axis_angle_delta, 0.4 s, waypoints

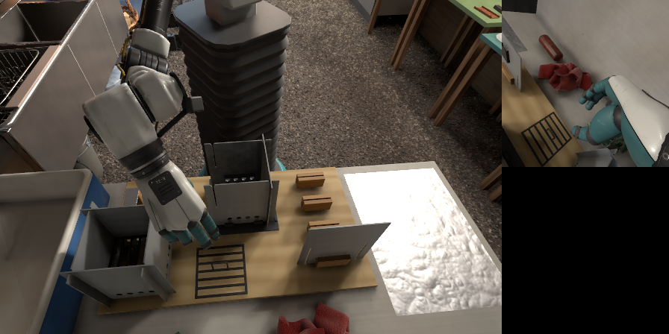R 577 -468 268, 6 14 -99, 100 -4 5, 38, tips 15 20 126, 24 75 128, 6 72 126, -10 39 72, -21 38 61. Base. Camera 809 -530 710, -51 37 -78, 59 81 0

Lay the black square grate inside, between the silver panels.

position: 0.0 0.0 0.0; gripper: 9.6; thumb: 0.1 -3.3 -0.3; index: -0.3 3.0 -0.3; middle: -0.2 3.5 0.0; ring: -0.3 6.6 5.0; little: -0.8 6.3 4.2
base: 0.0 0.0 0.0
